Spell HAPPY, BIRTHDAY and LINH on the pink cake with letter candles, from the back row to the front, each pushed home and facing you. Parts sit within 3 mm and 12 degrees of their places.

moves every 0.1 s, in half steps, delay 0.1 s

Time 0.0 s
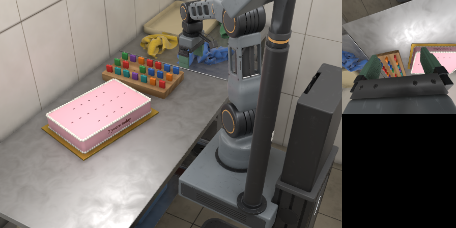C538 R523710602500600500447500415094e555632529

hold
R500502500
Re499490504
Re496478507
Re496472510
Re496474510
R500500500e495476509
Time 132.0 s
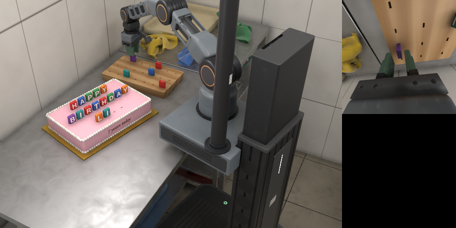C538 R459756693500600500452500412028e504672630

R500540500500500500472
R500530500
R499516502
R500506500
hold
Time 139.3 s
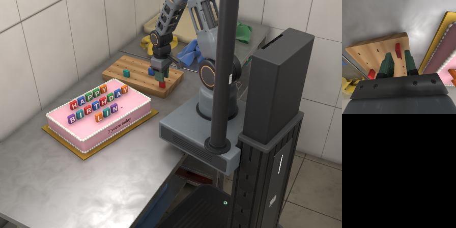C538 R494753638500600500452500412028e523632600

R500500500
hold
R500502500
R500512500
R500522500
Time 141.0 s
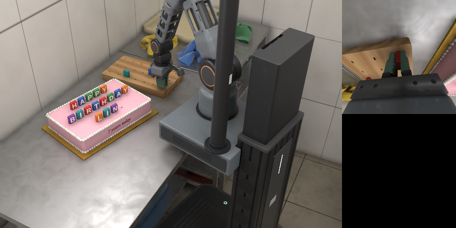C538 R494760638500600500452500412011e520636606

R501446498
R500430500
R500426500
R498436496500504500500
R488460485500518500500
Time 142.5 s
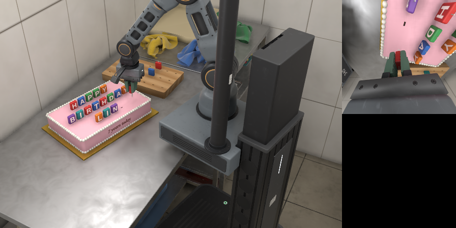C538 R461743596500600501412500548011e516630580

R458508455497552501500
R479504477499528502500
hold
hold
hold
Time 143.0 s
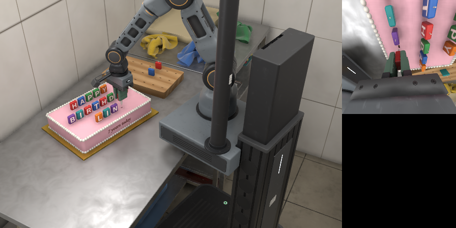C538 R456744590500600500427500569011e512631578

R499508502
R497518501
R498526499
R500528500
R502528501
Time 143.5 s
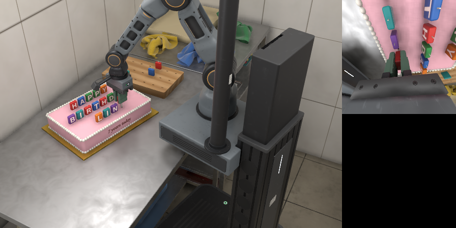C538 R455750590500600500427500568011e508633579

R500528500
R500522500
R500514500500500500517
R500506500
hold
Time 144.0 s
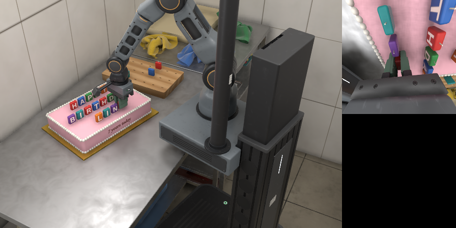C538 R455754590500600500427500568016e505635580

hold
hold
hold
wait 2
R502490501
R502476501
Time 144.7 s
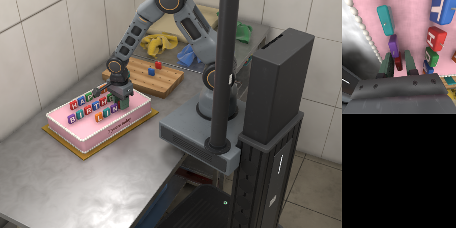C538 R455754590500600500427500568028e505635579

R500458500
R501446503500500500540
R508440510500500500540
R519440522500500500540
R538444544500500500540
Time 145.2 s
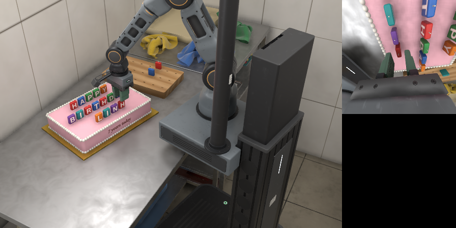C538 R457740591500600500427500568030e516629578

R555452562501500498540
R564470573501500498540
R566486577500500500540
R563498575500500500533
R559502567
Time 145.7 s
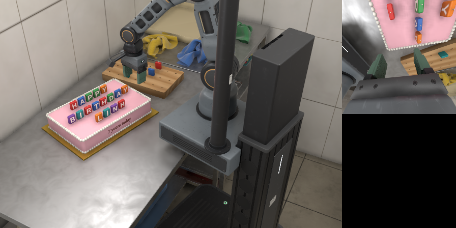C538 R474731611499600499427500568079e530625580

R544502550
R529500533
R513500516
hold
hold
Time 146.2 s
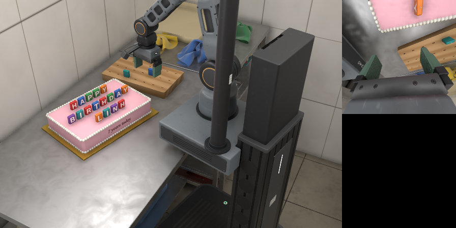C538 R481731619500600500427500568094e532625582

hold
hold
hold
hold
hold
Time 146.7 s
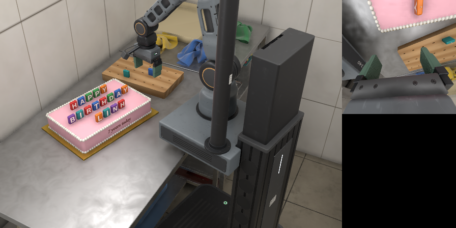C538 R481732619500600500427500568094e532625582

hold
hold
hold
hold
hold
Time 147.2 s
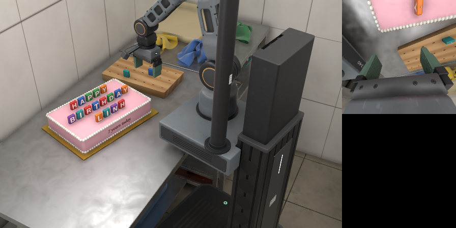C538 R481732619500600500427500568094e532625582

done
